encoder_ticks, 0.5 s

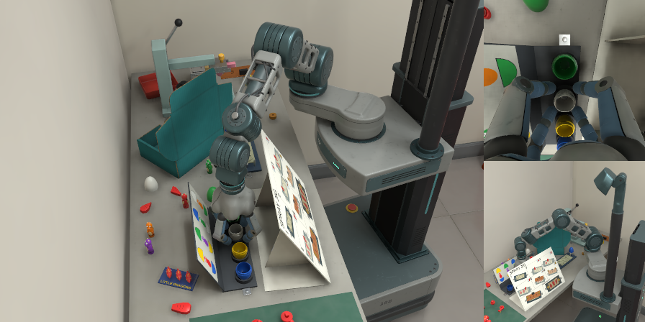R joints 50 -93 44 82 0 54 -82, 507 186 34, 1 0 -100, -56 83 0, 50, tips 0 -34 157, 34 0 157, 0 35 157, -34 0 157. Torso joints 485. Base. Camera 727 990 1026, -22 -71 -67, -94 33 -4
2620,989,2548,2976,2052,2665,1117,50,0,-34,157,34,0,157,0,35,157,-34,0,157,485,0,0,2048

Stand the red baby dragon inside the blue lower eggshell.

2639,984,2489,2964,2052,2737,1145,41,0,-29,158,29,0,158,0,31,157,-29,0,157,483,0,0,2048
